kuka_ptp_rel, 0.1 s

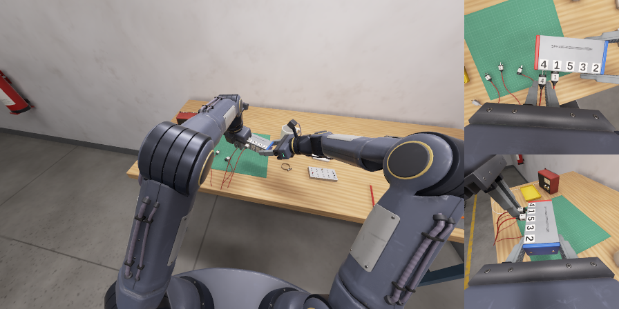R joints -6 33 -12 92 60 45 71, 594 -89 148, 42 74 -53, 87 -49 1, 61. L joints -48 48 -46 71 20 61 155, 585 25 160, 25 -15 -96, -52 -86 0, 14. Torso joints 471. Camera 55 6 635, 71 6 -71, 9 -100 0

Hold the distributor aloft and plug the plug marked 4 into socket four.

R: PTP_REL {A1 -0.01, A2 0.06, A3 -0.04, A4 -0.13, A5 -0.26, A6 0.32, A7 0.07}
R: GRIP(50.6)
L: PTP_REL {A1 0.09, A2 0.16, A3 0.05, A4 -0.19, A5 0.05, A6 0.02, A7 0.02}
L: GRIP(0.0)
